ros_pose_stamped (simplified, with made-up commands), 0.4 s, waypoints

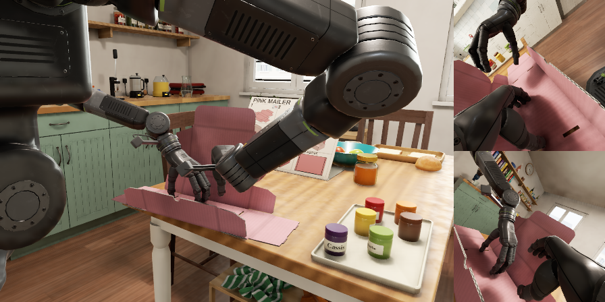R 433 -66 104, 45 45 -77, 55 54 64, 71, tips 12 6 124, 21 92 126, 4 92 125, -13 93 121, -28 95 107. L 437 52 17, 1 -1 -100, -9 100 -1, 78, tips 16 1 124, 22 -92 125, 4 -94 125, -12 -93 122, -27 -93 108. Base. Camera -186 -553 353, 78 58 -22, 60 -80 1
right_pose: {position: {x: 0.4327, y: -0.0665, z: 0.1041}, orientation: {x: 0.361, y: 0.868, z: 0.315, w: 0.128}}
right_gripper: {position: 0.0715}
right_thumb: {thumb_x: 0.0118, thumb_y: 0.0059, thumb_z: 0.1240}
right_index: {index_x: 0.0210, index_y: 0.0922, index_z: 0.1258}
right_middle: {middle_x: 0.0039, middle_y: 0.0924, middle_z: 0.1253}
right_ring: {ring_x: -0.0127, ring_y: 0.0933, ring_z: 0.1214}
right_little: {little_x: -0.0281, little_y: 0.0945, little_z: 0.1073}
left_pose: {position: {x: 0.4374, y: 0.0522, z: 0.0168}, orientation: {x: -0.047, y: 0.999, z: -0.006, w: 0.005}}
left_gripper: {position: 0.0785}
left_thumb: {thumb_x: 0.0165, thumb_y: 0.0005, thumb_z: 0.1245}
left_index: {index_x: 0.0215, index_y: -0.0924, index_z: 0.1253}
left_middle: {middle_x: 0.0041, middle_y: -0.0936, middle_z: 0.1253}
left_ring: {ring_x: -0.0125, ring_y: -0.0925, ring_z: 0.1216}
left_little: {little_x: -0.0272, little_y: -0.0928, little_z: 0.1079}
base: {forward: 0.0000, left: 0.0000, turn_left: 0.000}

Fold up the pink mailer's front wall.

right_pose: {position: {x: 0.4324, y: -0.0663, z: 0.1037}, orientation: {x: 0.363, y: 0.867, z: 0.318, w: 0.128}}
right_gripper: {position: 0.0754}
right_thumb: {thumb_x: 0.0144, thumb_y: 0.0017, thumb_z: 0.1246}
right_index: {index_x: 0.0211, index_y: 0.0938, index_z: 0.1255}
right_middle: {middle_x: 0.0040, middle_y: 0.0922, middle_z: 0.1253}
right_ring: {ring_x: -0.0127, ring_y: 0.0927, ring_z: 0.1214}
right_little: {little_x: -0.0281, little_y: 0.0946, little_z: 0.1073}
left_pose: {position: {x: 0.4330, y: 0.0561, z: 0.0054}, orientation: {x: -0.043, y: 0.999, z: 0.000, w: 0.003}}
left_gripper: {position: 0.0636}
left_thumb: {thumb_x: 0.0134, thumb_y: -0.0080, thumb_z: 0.1248}
left_index: {index_x: 0.0208, index_y: -0.0928, index_z: 0.1254}
left_middle: {middle_x: 0.0051, middle_y: -0.0866, middle_z: 0.1263}
left_ring: {ring_x: -0.0124, ring_y: -0.0930, ring_z: 0.1216}
left_little: {little_x: -0.0275, little_y: -0.0942, little_z: 0.1071}
base: {forward: 0.0001, left: -0.0003, turn_left: 0.001}
